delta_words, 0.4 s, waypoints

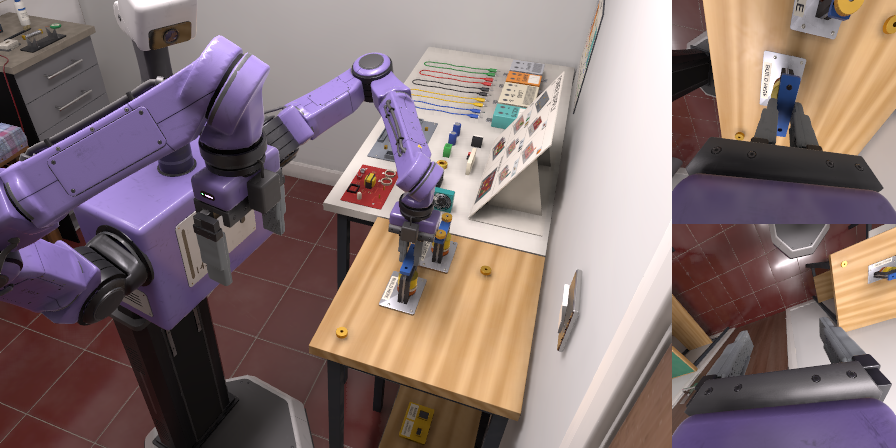R -108 450 499, 0 100 0, 52 0 86, 94. L 158 821 878, 0 100 0, 93 0 -37, 21. Base. Camera 941, 0 64 77, 100 0 0

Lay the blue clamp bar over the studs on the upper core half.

R right 0 L down 12 away 1 close 10 B500500500
